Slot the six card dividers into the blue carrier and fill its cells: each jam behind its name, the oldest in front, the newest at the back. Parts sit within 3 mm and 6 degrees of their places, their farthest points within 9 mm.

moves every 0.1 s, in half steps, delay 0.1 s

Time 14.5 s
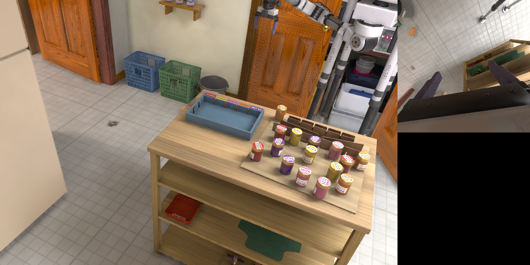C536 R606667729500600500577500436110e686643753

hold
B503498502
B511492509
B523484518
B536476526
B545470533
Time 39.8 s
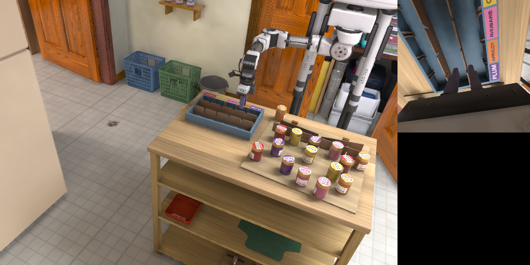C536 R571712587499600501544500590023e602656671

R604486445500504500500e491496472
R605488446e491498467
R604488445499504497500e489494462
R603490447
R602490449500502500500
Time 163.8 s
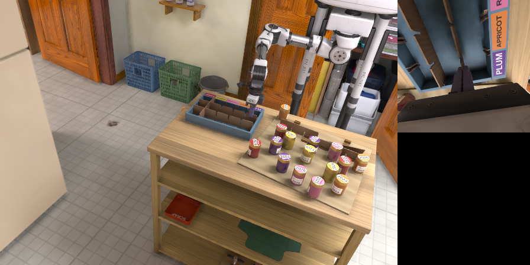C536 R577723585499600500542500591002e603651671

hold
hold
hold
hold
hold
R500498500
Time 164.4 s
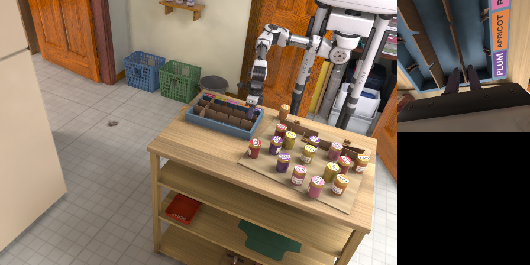C536 R577724585500600500542500591023e603651671

R500486500
R503472499
R516454494500502500500
R536448489e504466500
R565458480500504500500e504468497
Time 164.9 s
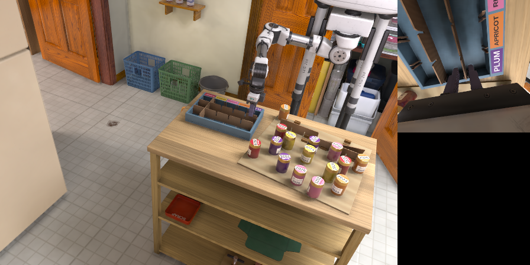C536 R579717585499600500542500591023e603647671

R589474476500508500500e502476492
R602482471501510498500e499484484
R605482470501508498500e499478479
R605484470501508498500e498480472
R605484470500508500500e497480470
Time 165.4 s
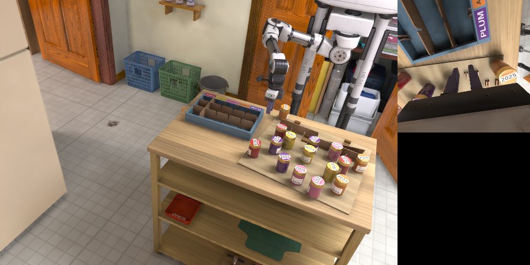C536 R602711578499600500548500588023e603641667

R602484471500508500500e497482461
R598486471500508500500e496482456
R583496475501508498500e496490458
R565506480e496496463
R541514488499504497500
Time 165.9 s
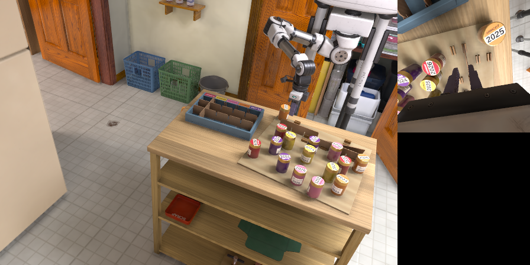C536 R625708571499600501554500584023e602638657

R523516493
hold
R503504499
hold
hold
R502524496
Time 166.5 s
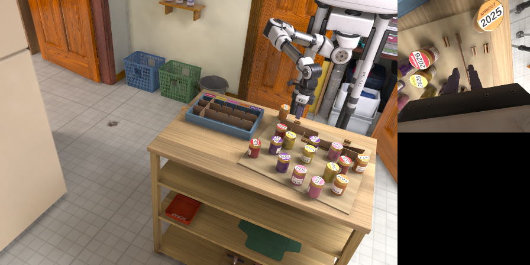C536 R630711570500600500555500584023e602639655

R505548494500498500500
R505562494
R504558497e495522487
R500546500e496516494
R499532502
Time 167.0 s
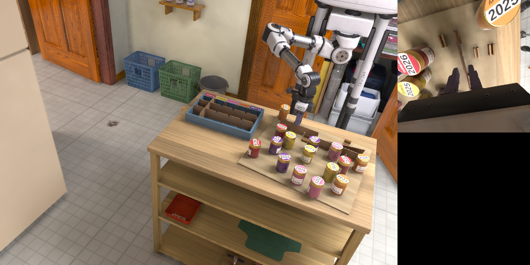C536 R631722569500600500554500584023e601644652

R500518500
hold
hold
R500498500499500502478
hold
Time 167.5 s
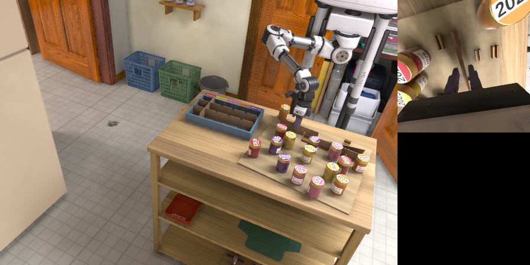C536 R631726569500600500554500584023e600646652

hold
hold
R500498500
R500488500
R500476500
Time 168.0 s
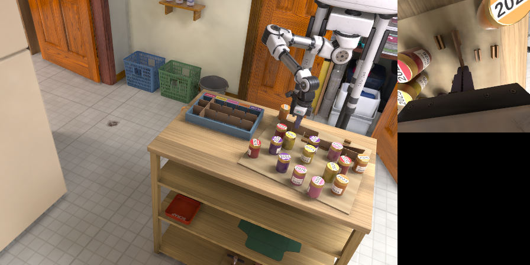C536 R631725569500600500554501584002e600645652

R500466500
R500462500
R500474500
hold
hold
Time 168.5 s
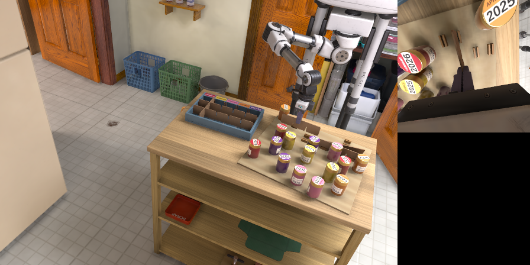C536 R631718569499600500554501584002e601643653

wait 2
R493486501500504500500
R482470505500508500500e506480512
R459456512500518500500e509472528
R440452520500526500500e511474543
R422452525501534498500e512478544
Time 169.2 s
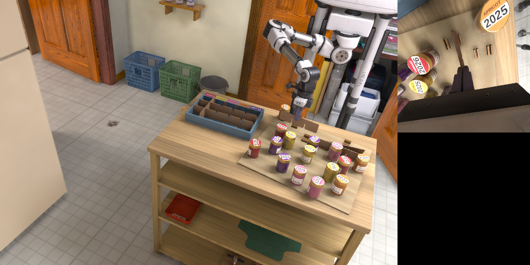C536 R625712571499600500561501579002e602638658

R415452526500538500500e513478542
R415458526500540500500e512482539
R415464526500540500500e511488534
R414478528502538501500e509492528
R412490527502538501500e506496520
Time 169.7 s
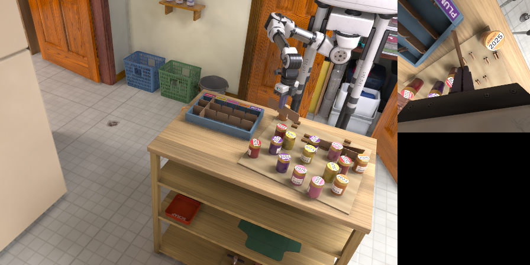C536 R604701577500600500584500555002e605634668

R415500526500538500500e505500518
R415502526500540500500e503502512
R414504528499540502500e502504510
R412504527501538503500e499508506
R412506527500538500500e497508501
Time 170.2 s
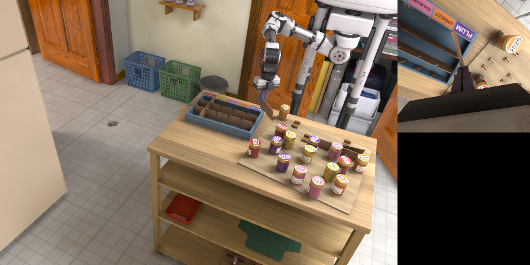C536 R583701584500600500597500524002e606635671

R413504525500538500500e496506494
R415504526500540500500e495508491
R415504526501538503500e494510488
R415504526501538503500e493510486
R415504526499538502500e492510480
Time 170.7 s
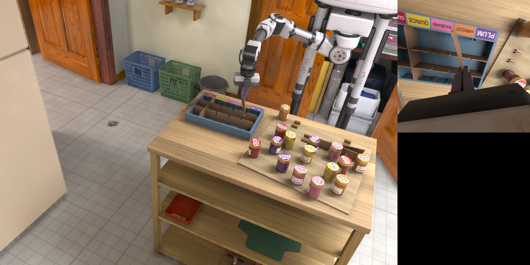C536 R561702591500600501600500491002e604638668

R417504525500538500500e491514476
R423506523500536500500e492514474
R435518520502528501500
R451526514501522503500
R473530509499512502500
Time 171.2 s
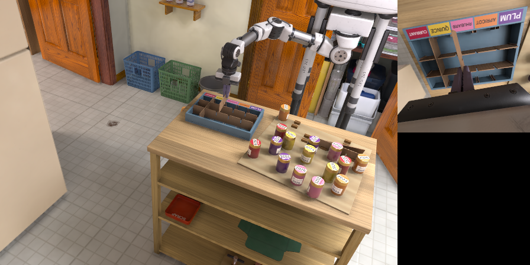C536 R542705596501600501593500462002e602642662

R489526504
R497514501
hold
hold
hold
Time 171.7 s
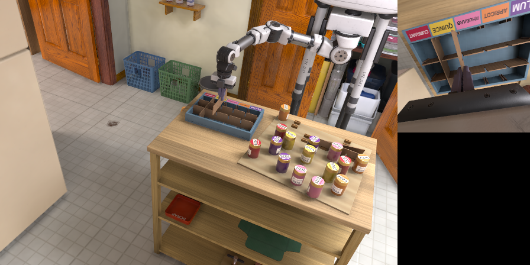C536 R540709597500600500591500459002e602644662

R499512497494500504500
R498526495488500506500
R499534497488500506500
R500532500489500504500e504512524
R502522505e504506520
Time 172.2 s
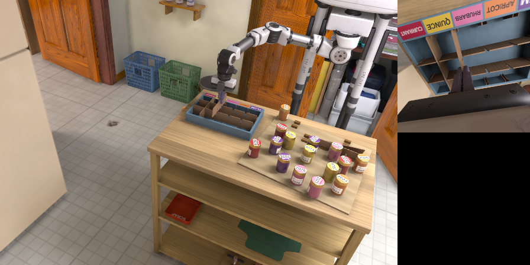C536 R539714597496600493591501459002e602647667

R505514509500500500500
R503510504506500496500
R501514498512500494500
R497520496514500493500
R498524495511500496500
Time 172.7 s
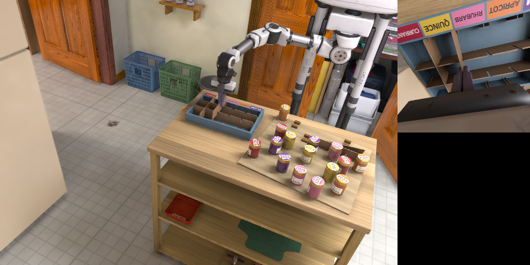C536 R539718597499600498591500459002e601648664

R499532497
R499534497
R500532500
R500524500
hold
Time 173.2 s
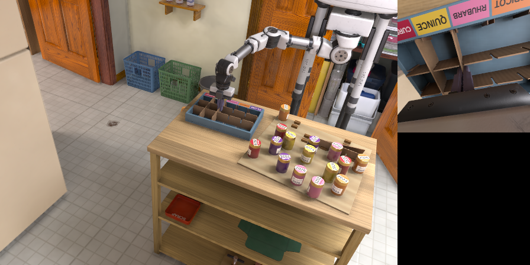C536 R539724597499600500591501459002e601652662

hold
R500508500501500498521
hold
hold
hold
hold
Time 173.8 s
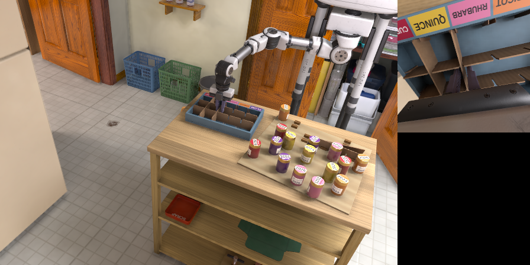C536 R539726597500600501591500459023e600653661

R500498500
R500496500
R500484500
R501466498e504478502
R506442496499502502500e505462504
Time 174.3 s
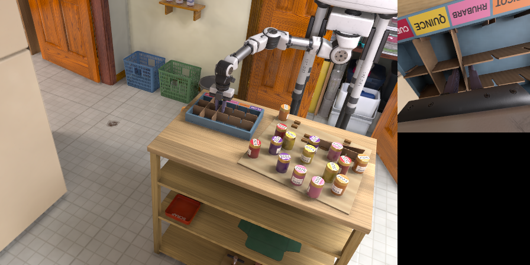C536 R539724597500600501591500459023e601651661

R518428491500506500504e509454509
R545440479500514500500e510458516
R575462467500522500500e509464518
R598482458500528500500e509468518
R606488455500532500500e509468513
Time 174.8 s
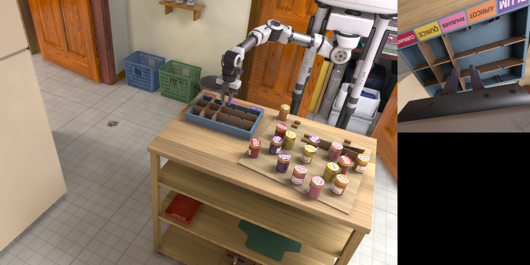C536 R550711592499600501586501449027e603641665

R608492454499532497500e508470506
R609490452499532497500e506472496
R610490450501534498500e505472489
R610490450500534500500e506470483
R609492452500532500500
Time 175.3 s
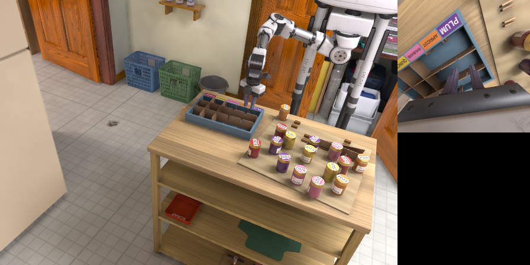C536 R577708580499600501568501427027e605633664

R608492454498532499500e497500479
R607492451498534499500e493506472
R607494451499534497500e495498460
R609496452501532498500e494502453
R609498452500532500500e492512447
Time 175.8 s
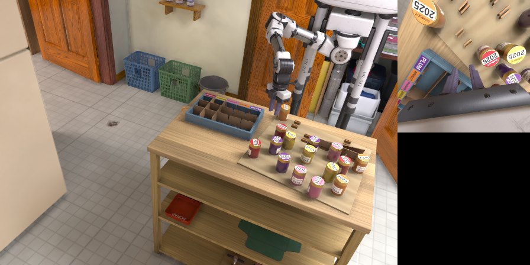C536 R604706568500600500545500411027e604632655

R609502452500534500500
R608500450500534500500
R610500450500534500500
R609500452498532499500
R609500452498532499500e506514418
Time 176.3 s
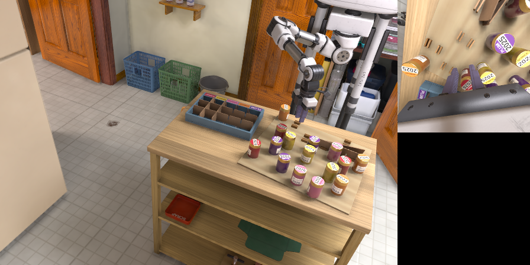C536 R632706556499600501518501402027e604632638

R609500452501532498500
R609500452501534498500
R607500451500534500500
R608500454498534499500e538488407
R604502454498532499500e544488408
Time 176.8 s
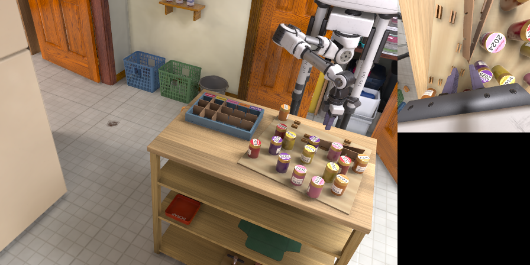C536 R659706544499600501490501401027e610633614

R590508461500528500500e540496420
R571516467500522500500e536502433
R545522479500514500500
R523520489
R508514497498502499500
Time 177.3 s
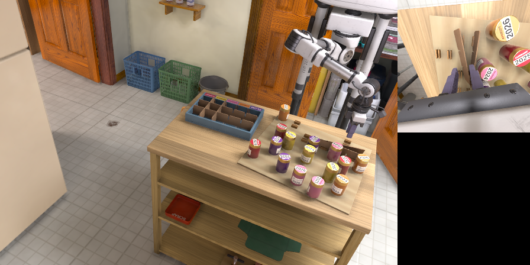C536 R677710536499600501471501404027e618633600

hold
hold
hold
R498524499
R497550501500502500500
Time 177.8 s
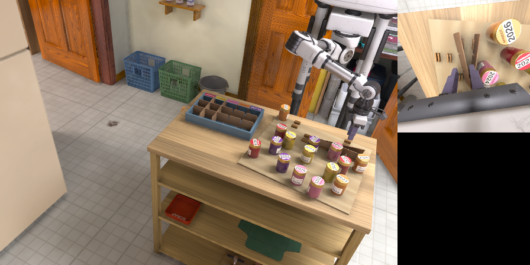C536 R678712536500600500470500404027e617634600

R499568502
R500564500
R500552500e500522491
R500538500
R501518507
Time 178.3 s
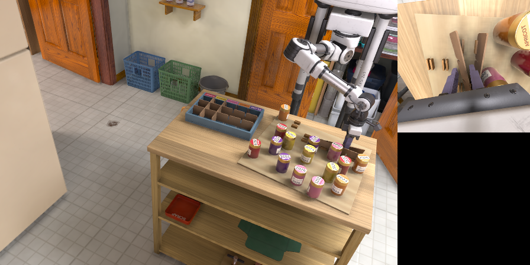C536 R678726536500600500470500405027e617641597

R503502512
R504492515
R505490513
R504494511
hold
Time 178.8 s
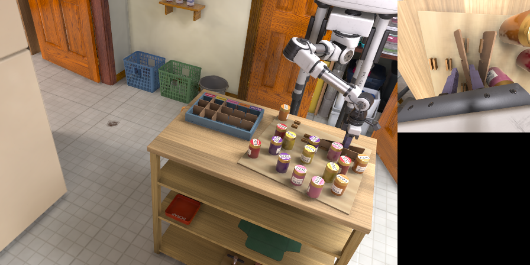C536 R679726539500600500470500405027e616640598

hold
R500500500500500500474
hold
hold
hold
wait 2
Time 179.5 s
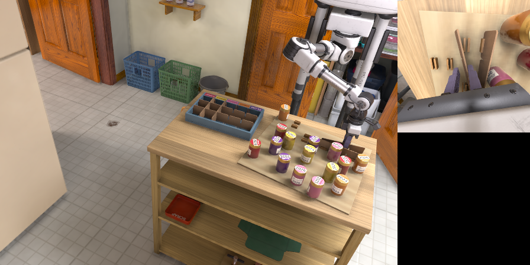C536 R679726539500600500469500405006e616640598

hold
hold
R500498500
R500488500
R500476500
R500464500
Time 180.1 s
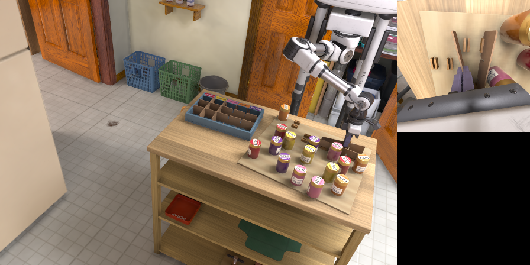C536 R679724539500600500470500405002e616639599

R500462500e504476506
R500472500
hold
hold
hold
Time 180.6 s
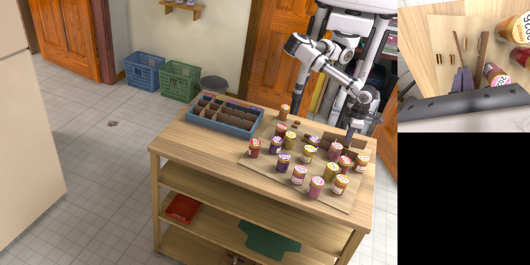C536 R679718539500600500470500405002e617636600

R500484500
R497464501500498500500
R483444507500494500500
R462438515500488500500
R432450527500478500500e468480571
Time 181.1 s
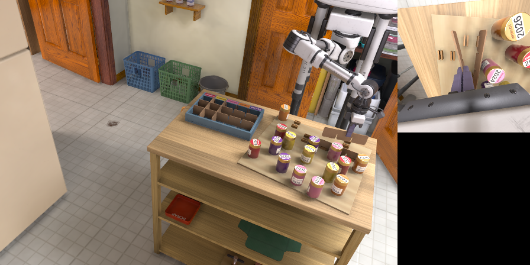C536 R676708541500600500473500404002e615632605

R404468539502468501500e463488587
R390478545502464501500e459500600
R387480546500462500500e463510602
R389484547500462500500e469510603
R387486546500462500500e476512597
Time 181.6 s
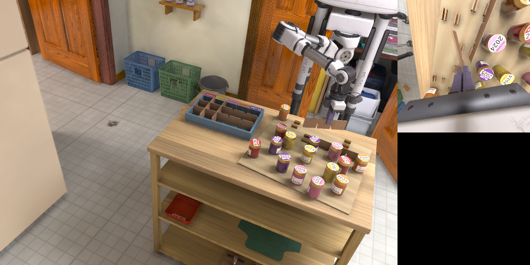C536 R650702551500600500503500400002e605632629

R387492546502462501500e481516591
R385496547502462501500e486522586
R386502548502462501500e491524580
R387502546500462500500e495520575
R387500546500460500500e499518568
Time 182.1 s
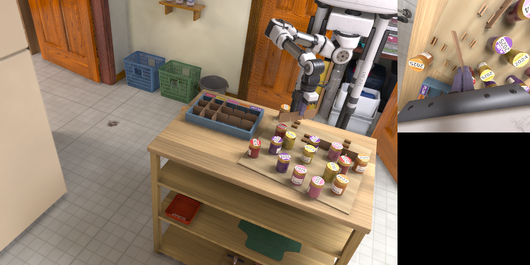C536 R621701563500600500535500406002e602637651

R385500547500460500500e500522560
R385502547500462500500e503518555
R385504545500462500500
R387506546501462503500
R387506546501462503500e501520529
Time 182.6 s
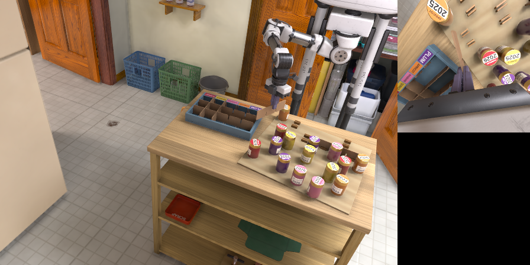C536 R592702575500600500564500423002e602643664

R387506546500462500500e502514523
R385504547500460500500e501514516
R387506546499460502500e500512509
R391506543501462503500
R407516538501468503500
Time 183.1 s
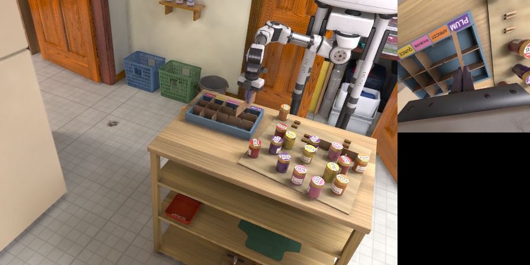C536 R564703586500600500585500448002e602646668

R429526528500476500500
R458530518500486500500
R481526507
R496516500501498503500
hold
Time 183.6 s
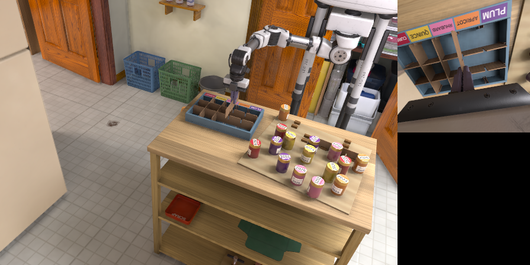C536 R554709590500600501591500458002e602651666

hold
hold
R498512499494500504500
R498526499487500505500e505514527
R499534502487500505500
R502530501489500504500
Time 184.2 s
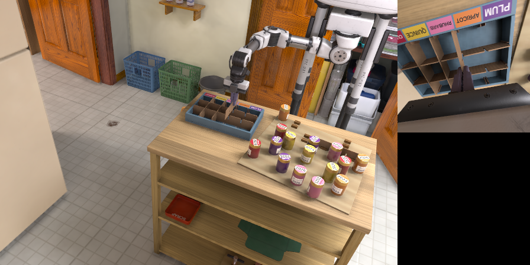C536 R554712590498600495591500459002e602654670

R503520504494500504500
R504512506499500502500
R502510505506500496500
R498514499512500493500
R497520496514500493500
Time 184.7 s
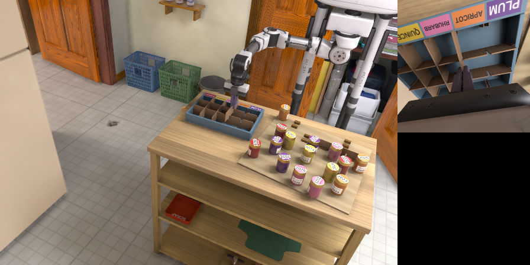C536 R554716591497600494591500459002e602656670

R498524495511500496500
R500528496
R499534497
R500532500
R500524500
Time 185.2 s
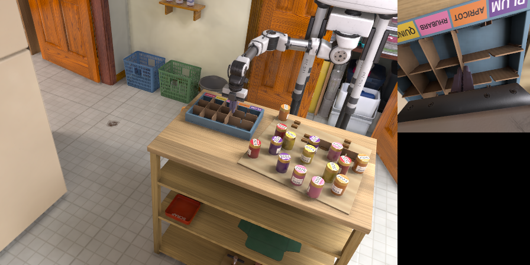C536 R554723590500600500591500459002e601659666

hold
R500506500
hold
hold
R500506500500500500521
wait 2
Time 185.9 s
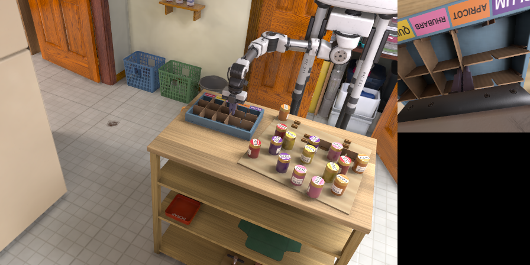C536 R554725590500600500591501459002e601659667

hold
hold
hold
R500490500
R498474499
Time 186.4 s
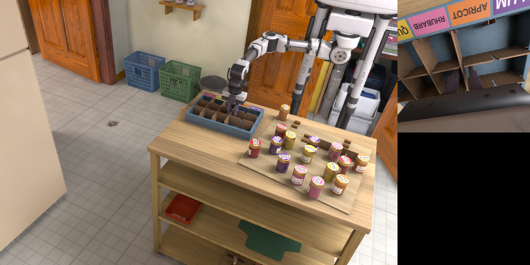C536 R554725590500600500591500459023e601660667

R504454497500498500500e502466501
R515436492500494500500
R540438481500484500500
R569456466500472500500
R592478455501464498500e500484496
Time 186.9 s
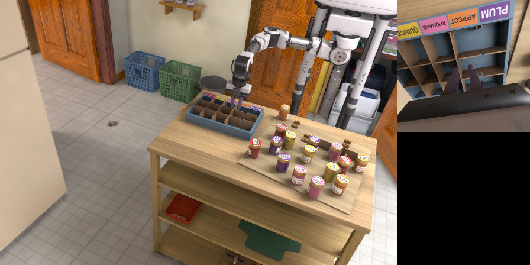C536 R561712587499600500595501468023e602652667

R604488450501462498500e498488490
R606488449500460500500e496490480
R607490447500458500500e496492476
R607488447500458500500e495494469
R606488449501460498500e495492464
